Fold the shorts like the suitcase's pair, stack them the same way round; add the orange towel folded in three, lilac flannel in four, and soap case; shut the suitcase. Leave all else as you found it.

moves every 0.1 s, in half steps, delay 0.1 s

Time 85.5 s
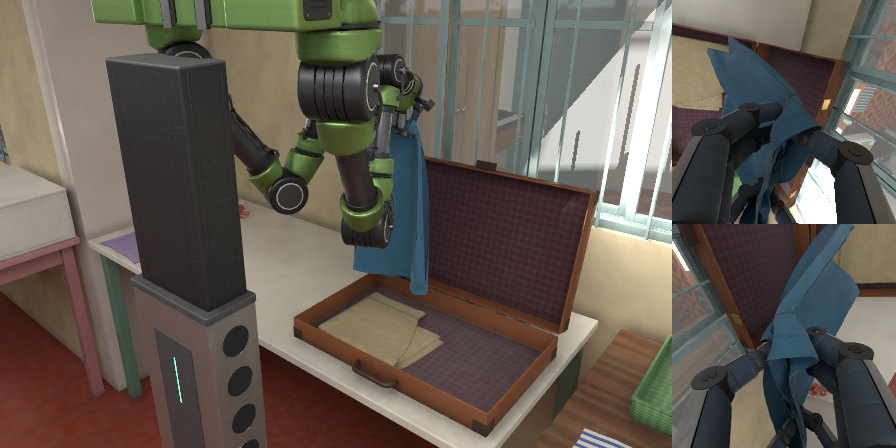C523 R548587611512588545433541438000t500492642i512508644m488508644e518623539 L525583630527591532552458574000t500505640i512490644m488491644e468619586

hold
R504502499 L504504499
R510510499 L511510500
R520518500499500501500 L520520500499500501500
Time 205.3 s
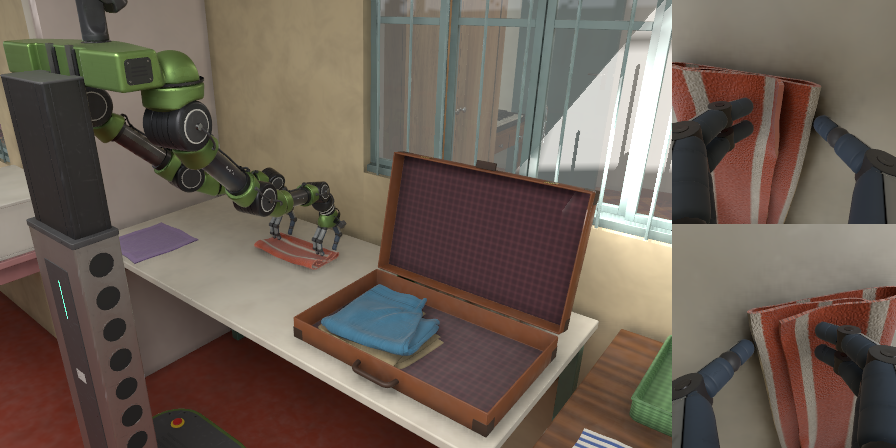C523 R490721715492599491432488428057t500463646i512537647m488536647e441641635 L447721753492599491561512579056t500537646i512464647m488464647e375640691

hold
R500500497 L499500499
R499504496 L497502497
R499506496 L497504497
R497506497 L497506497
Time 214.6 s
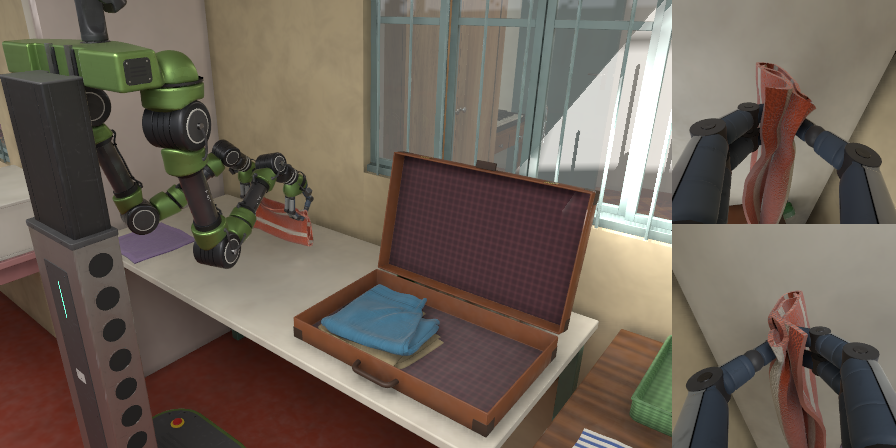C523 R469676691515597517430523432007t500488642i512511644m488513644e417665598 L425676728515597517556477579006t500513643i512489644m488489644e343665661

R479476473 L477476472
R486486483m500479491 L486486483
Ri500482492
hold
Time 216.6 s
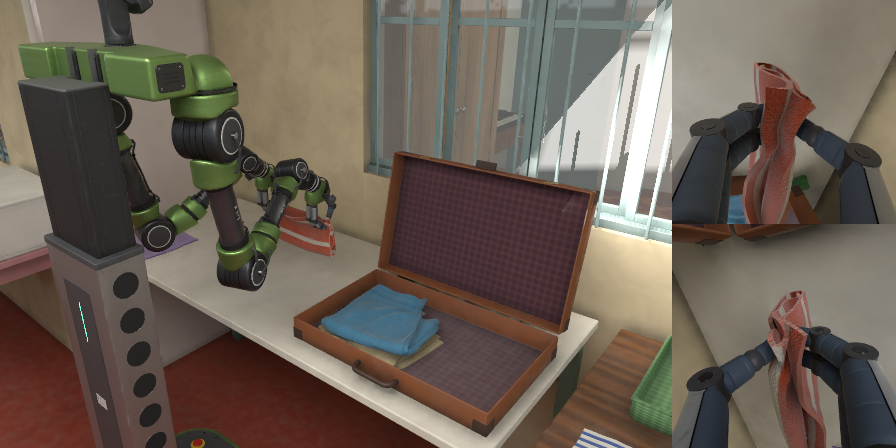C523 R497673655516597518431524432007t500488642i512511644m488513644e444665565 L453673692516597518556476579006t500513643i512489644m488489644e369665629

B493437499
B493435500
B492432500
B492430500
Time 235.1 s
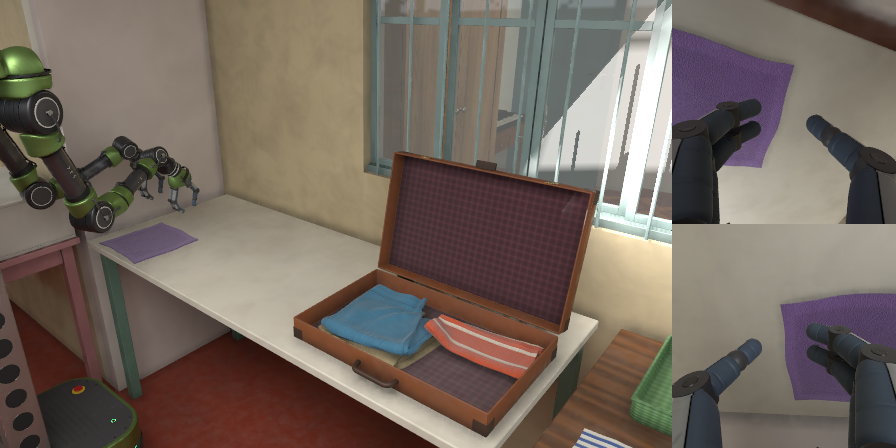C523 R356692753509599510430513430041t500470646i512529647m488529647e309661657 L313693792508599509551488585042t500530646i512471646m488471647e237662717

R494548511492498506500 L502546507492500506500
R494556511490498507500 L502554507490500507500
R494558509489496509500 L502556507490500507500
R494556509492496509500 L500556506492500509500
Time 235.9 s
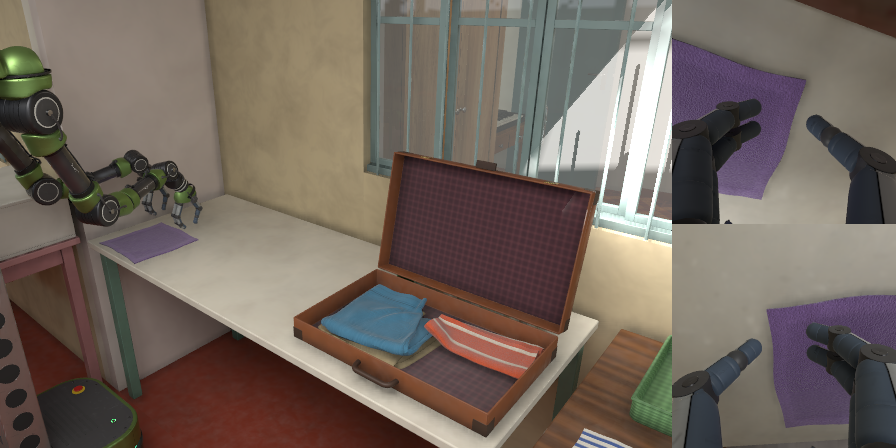C523 R354714757498600498432497426041t500470646i512529647m488529647e312658663 L313714794498600498551502586042t500530646i512471646m488471647e241660721

R497556500496498504500 L499554501494500503500
R500546500497500503500 L500544500497500503500
R499536499 L500534497499500501500
R499520499499500501500 L499520496499500501500
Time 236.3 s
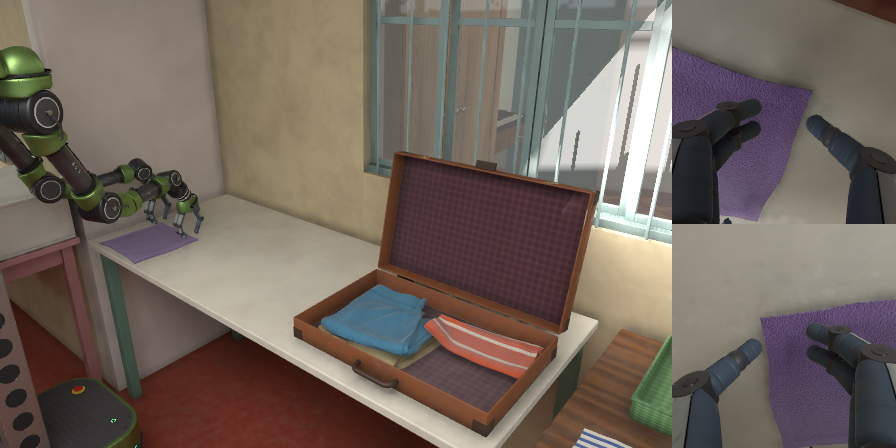C523 R354722757496600496433495426041t500470646i512529647m488529647e313657665 L313722794497600496550505586042t500530646i512471646m488471647e242659723

hold
R499500499500500500500 L499500499
hold
hold
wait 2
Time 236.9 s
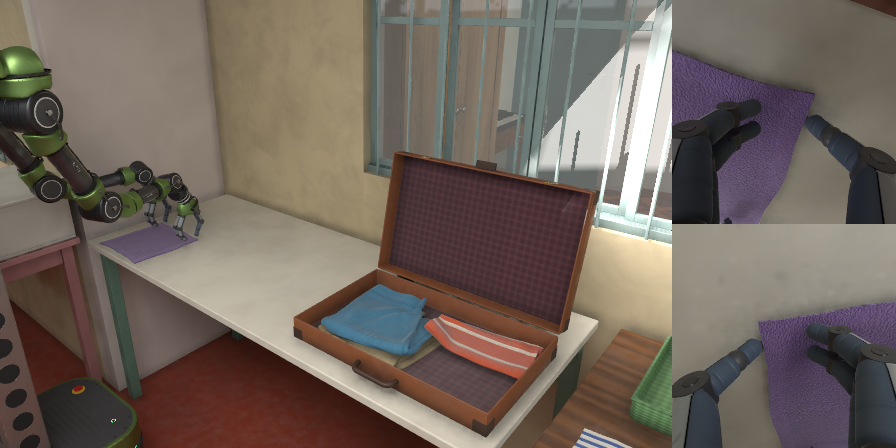C523 R354723757496600496433494426041t500470646i512529647m488529647e313657666 L313723794496600496551506586042t500530646i512471646m488471647e243659723

hold
R500502497 L499502499
R500504497 L499504499
R500506497 L499506499
R499506499 L500506497
R499506499 L500506497
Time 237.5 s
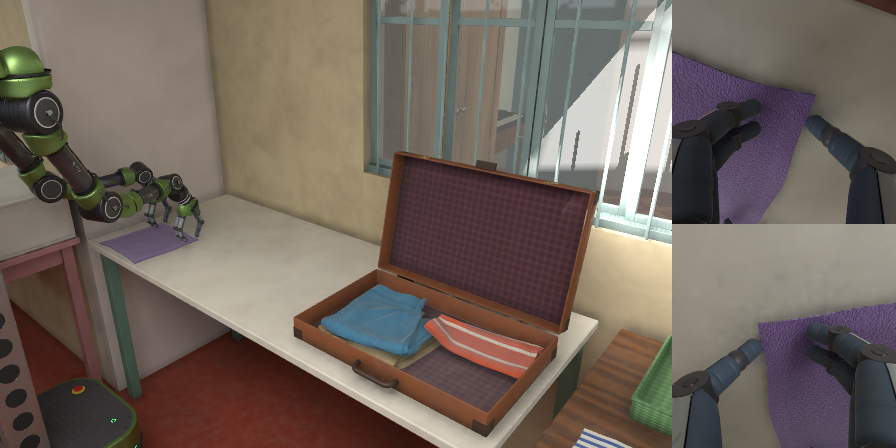C523 R354724757496600496433494426041t500470646i512529647m488529647e313657666 L313724794496600496550506586042t500530646i512471646m488471647e243659723

R499506499 L500504497
R499506499 L499504499
R499506499 L499504499
R499508499 L499506499
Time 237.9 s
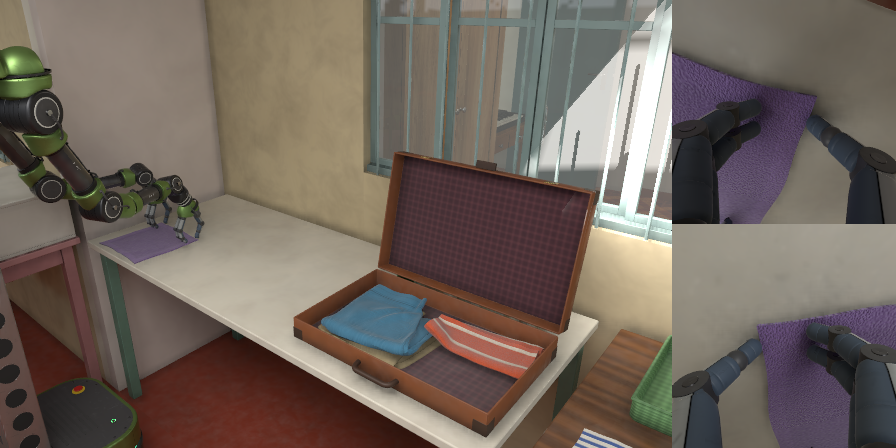C523 R354725757496600496433494426041t500470646i512529647m488529647e313656666 L313725794496600496551506586042t500530646i512471646m488471647e243659723

L499506499
Rt500499500
R499506496
hold
Lt500501500
Rt500499500 L497504497
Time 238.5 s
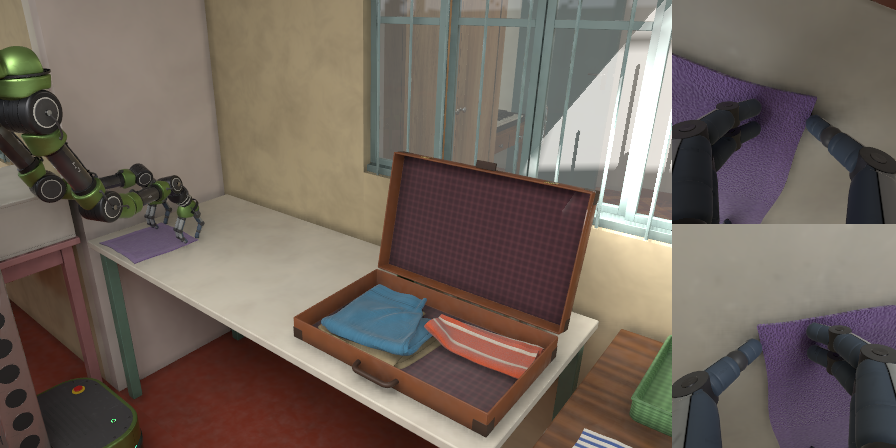C523 R354725757496600496433494426042t500470645i512529646m488529646e313656666 L313725794497600496551505586041t500530646i512471647m488471647e243659723

Rt500498500
Li500500501
Lt500501501
R499504499
hold
Rt500498501 L499506499500500500500
R497506497501500499500t500503500i500497500m500497500 L497506497t500497499i500503499m500502499
Rt500512497i500490498m500490498 L496504496t500491498i500508498m500507499
R497506494t500523492i500482495m500482495 L497504494t500483495i500514496m500513497
R497504494t500530487i500476492m500475492 L497502494t500475490i500521494m500520494
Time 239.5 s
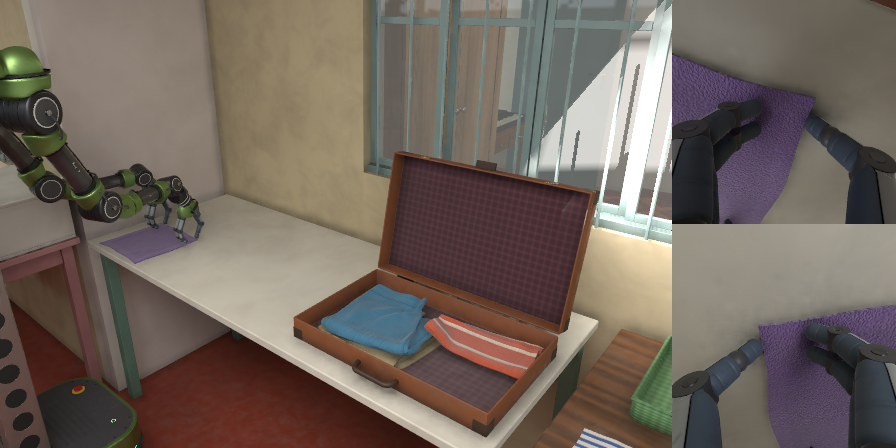C523 R354726757496600497433495426021t500482642i512520644m488521644e313657665 L313726794497600496551505586027t500521643i512477645m488477645e242659723

R497502494t500522490i500480493m500479493 L497502494t500475489i500522493m500521493
R497502494499500501500t500509498i500489498m500489498 L496502493t500487495i500513497m500513497
R496502493t500504500i500494499m500493499 Lt500496501i500506500m500506500
R496502493t500497503i500501501m500501501 L496502493t500501502i500502501m500502501
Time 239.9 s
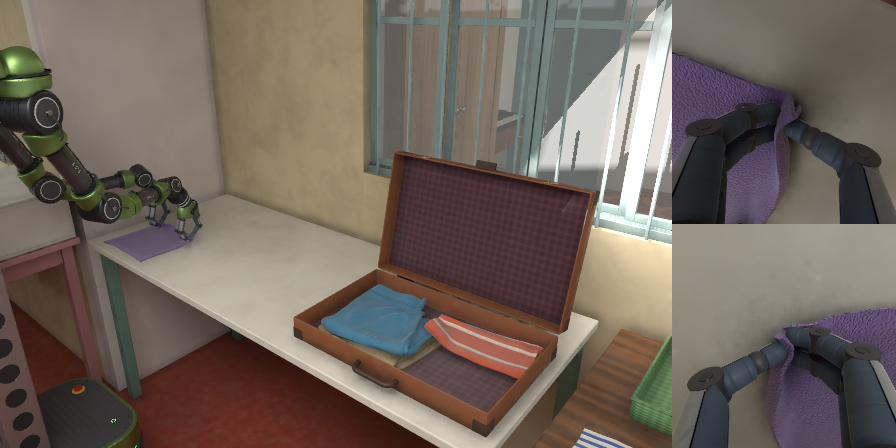C523 R354726756496600496433494426000t500493639i512510642m488509642e313657665 L313726793497600496551505586003t500508639i512489643m488488643e242659722

R496504493t500489506i500507503m500507503 Lt500501502i500501501m500501501
Rt500487506i500510504m500510504 L494506494499500501500t500505503i500497501m500498501
R496506493t500490505i500508504m500509504 L494506494t500508504i500495502m500496502
Ri500507504m500508504 L496504493t500508503i500494502m500495502
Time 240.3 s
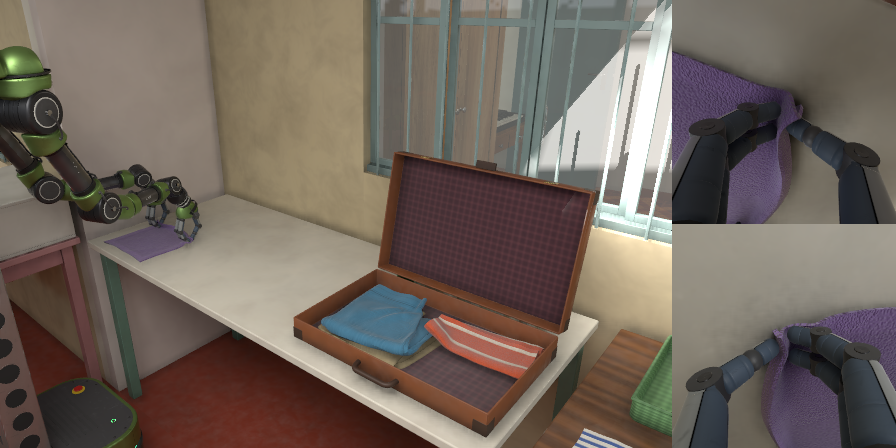C523 R353726756496600496433494426013t500484644i512514645m488513644e313657665 L312726793497600496551505586007t500512643i512488644m488488644e242660722

R494508492497500500500t500501500i500501501m500501501 L496504493t500502501i500497502m500497502
Rt500511496i500492498m500493498 Lt500494498i500503500m500502500
R494508492t500522490i500484494m500485494 L497506494499500501500t500484493i500511496m500510496
Rt500527485i500479490m500480491 Lt500475487i500519492m500518493
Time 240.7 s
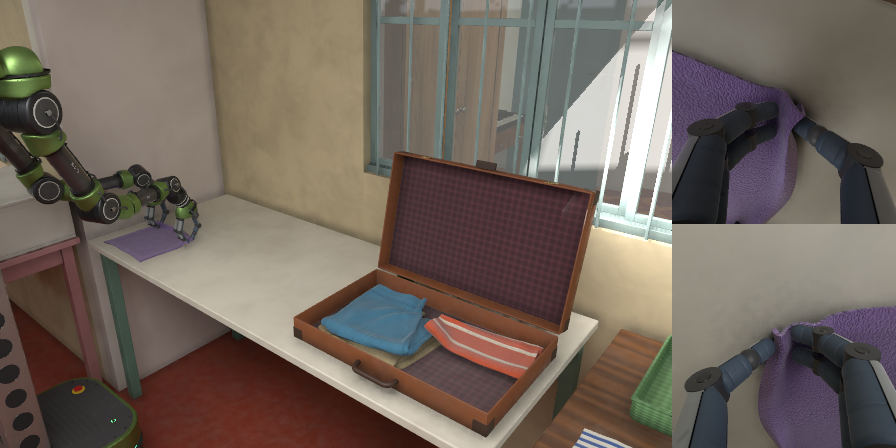C523 R352726755496600495433494426005t500489643i512512645m488511644e313657664 L312726792496600495550506586007t500512643i512488645m488488644e241660722

R497504494t500522487i500481491m500481492 L496504496t500476486i500520491m500519492
R497504494499500501500 L496502496m500518492
Lm500518492
R497504494t500522487m500482492 L497504494
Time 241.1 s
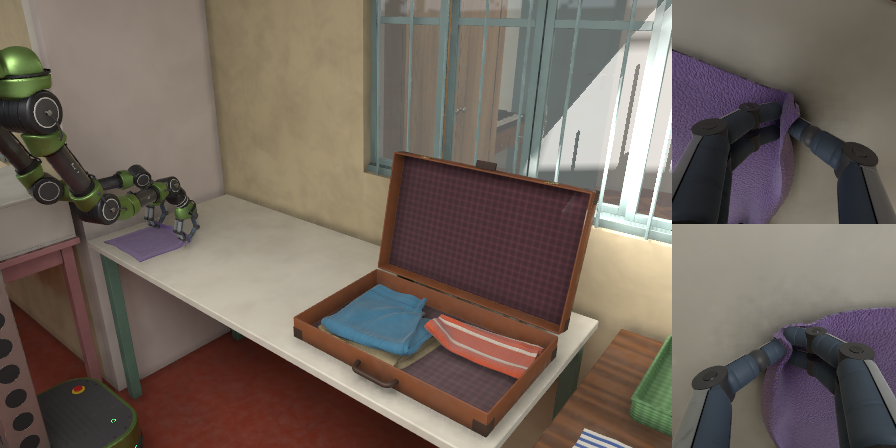C523 R352726754495600495433493426000t500493641i512508643m488508643e312658664 L311726791496600495551507586002t500509642i512490644m488491643e241660721

R496504493 L496504493499500501500
R494504492
R496506493i500482492 L496504493
hold
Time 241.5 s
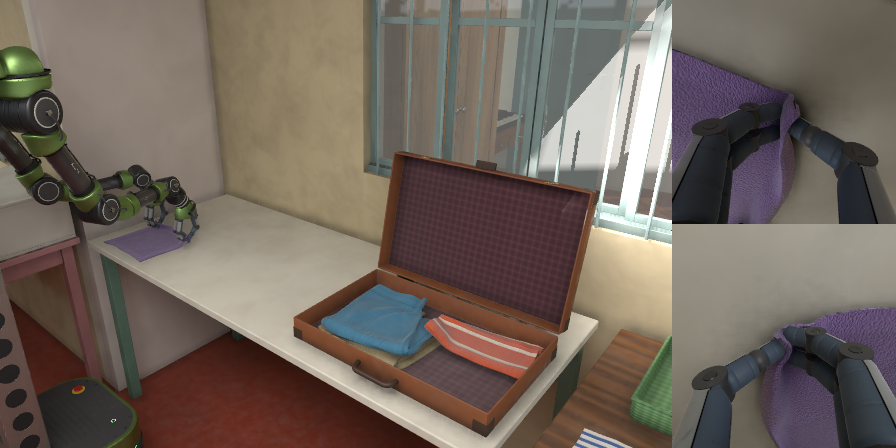C523 R351726754495600495433493426000t500493641i512507644m488507643e312658663 L311726791495600494551507586001t500509642i512490644m488491643e241660721

hold
Ri500482491
L497506497
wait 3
R497498494 L496498496501500499500
R494490492501500499500 L493488493
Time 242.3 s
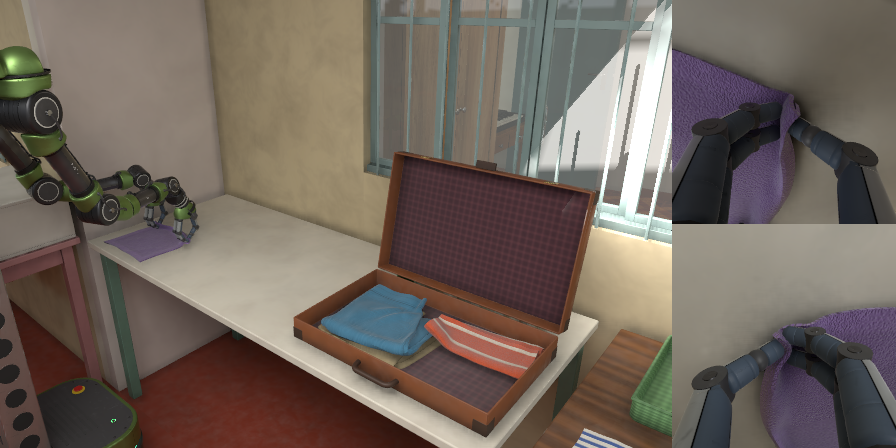C523 R351726754495600495433493426000t500492641i512507644m488507643e312658663 L311726791495600494551507586001t500509642i512490644m488491643e241660721

R490476487503500497500 L489476492503500497500
R488466483506500494500m500482491 L486464489504500496500
R487458482506500494500 L484458487507500493500
R484460479506500494500 L483458483507500493500
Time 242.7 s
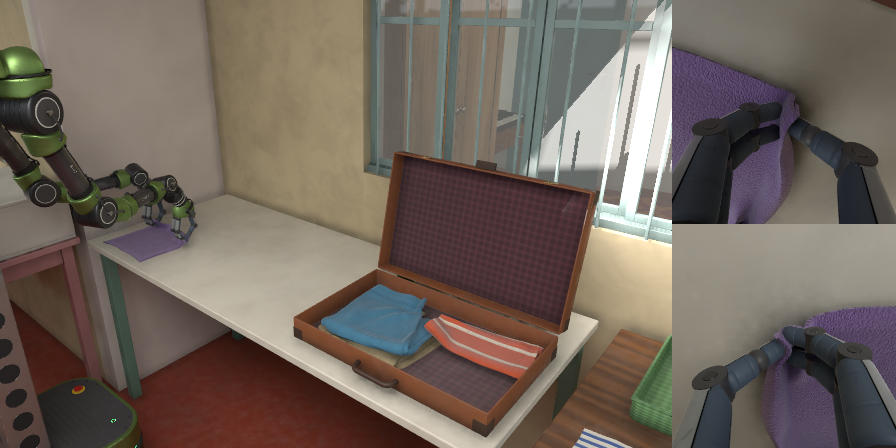C523 R350722752497600497433496426000t500493641i512507644m488507643e310660658 L309722789497600496551504586001t500509642i512490644m488491643e237662717

R483460480506500494500 L481460482507500496500i500519491
R481464479506500494500 L480464480506500497500
R480464478507500496500 L478466479506500497500
R478468476506500497500 L477468478506500494500
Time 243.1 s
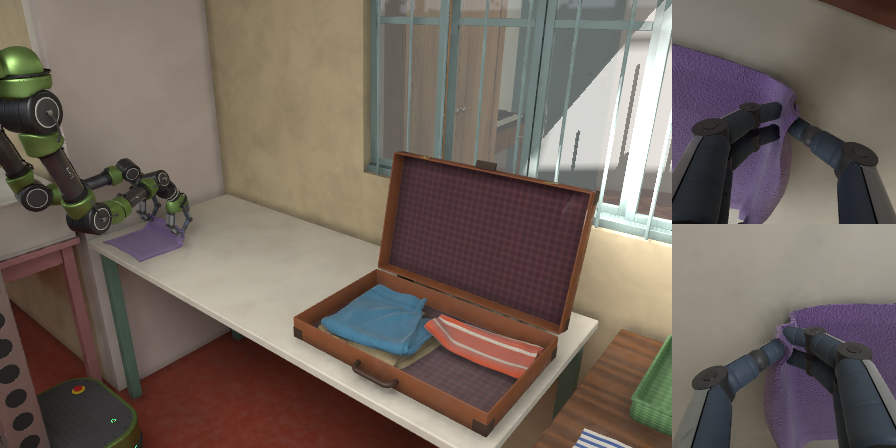C523 R347715749501600500433501426000t500493641i512507644m488507643e307663652 L306715786501600500551499586001t500509642i512491644m488491643e232664712

R476468473504500496500 L476468473506500494500
R476470473504500496500 L474470472506500494500
R474472472506500494500 L474472472504500496500
R476474471506500494500 L473474474506500497500
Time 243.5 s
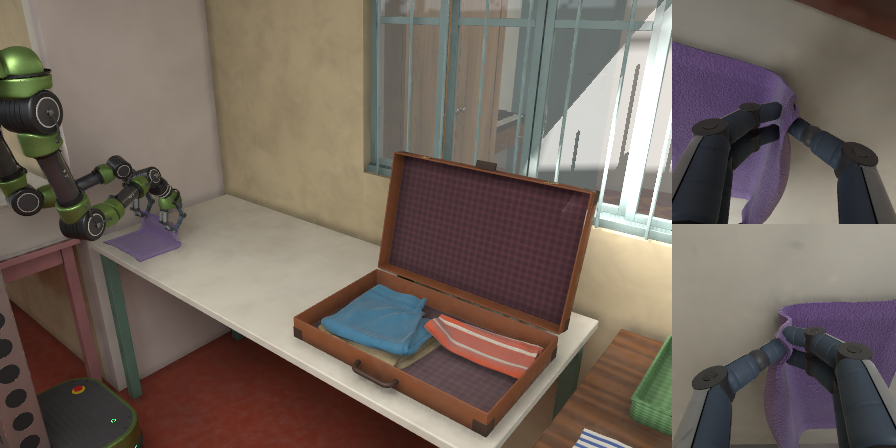C523 R342709744504600504433506426000t500493641i512507644m488507643e304665646 L301709781505600504551494586001t500509642i512491644m488491643e226666707

R473476471506500494500 L473476471507500496500
R471480469506500497500 L471478469507500496500
R471480469506500497500 L470482468506500494500
R473482468504500496500 L471482469504500496500
